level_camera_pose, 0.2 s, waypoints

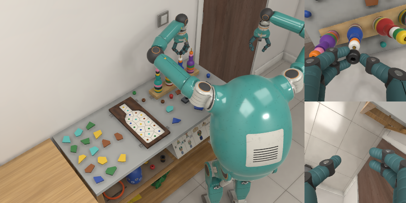R 599 1182 1581, -1 100 0, -94 -1 33, 45, tips 0 -32 145, 12 30 146, -12 31 146. L 124 1199 1598, -1 100 5, -93 1 -36, 12, tips 0 14 145, 12 -16 146, -12 -14 146. Base. Camera 1434, -3 71 70, 100 4 0
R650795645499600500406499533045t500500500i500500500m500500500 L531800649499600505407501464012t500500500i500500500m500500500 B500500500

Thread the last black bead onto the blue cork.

R650795645500600500406500533045 L531807649499600505407501464001t500489496i500507498m500509497
